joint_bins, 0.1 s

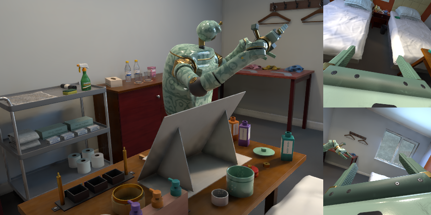R joints 86 52 -37 83 -40 65 -111, 578 -223 496, 17 94 29, 78 -31 55, 110. L joints -14 73 63 141 100 -74 -133, 458 349 333, 88 -26 -40, -28 -96 0, 110. Torso joints 221. Base. Camera 827 -1645 534, -51 82 -27, 86 52 -4

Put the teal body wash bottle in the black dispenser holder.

126 131 125 135 148 100 131 255 128 128 128 128 128 128 128 255 128 128 128 128
